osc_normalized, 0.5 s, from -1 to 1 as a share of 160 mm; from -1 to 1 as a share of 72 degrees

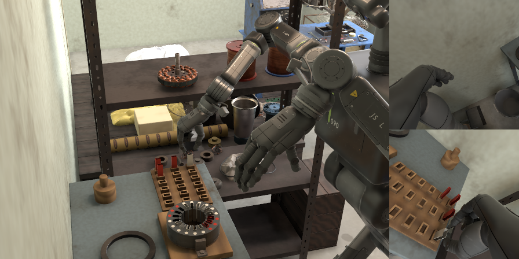R 351 -418 82, 1 0 -100, 100 -9 1, 13, tips 15 27 124, 15 67 126, 7 43 74, -10 40 66, -21 39 60. L 423 238 432, 0 0 -100, -100 0 0, 96, tips 15 12 123, 21 -106 124, 4 -106 125, -13 -107 122, -28 -104 102. Camera 806 901 964, -29 -81 -50, -94 34 0

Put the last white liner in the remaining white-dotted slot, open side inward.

[0.008, 0.010, 0.000, 0.000, 0.000, 0.000, 0.74, 0.000, 0.000, 0.000, 0.000, 0.000, 0.000, 0.000, 0.000, 0.000, 0.000, 0.000, 0.000, 0.000, 0.000, 0.000, 0.000, 0.000, 0.000, 0.000, 0.000, 0.000, -1.00, 0.000, 0.000, 0.000, 0.000, 0.000, 0.000, 0.000, 0.000, 0.000, 0.000, 0.000, 0.000, 0.000, 0.000, 0.000]
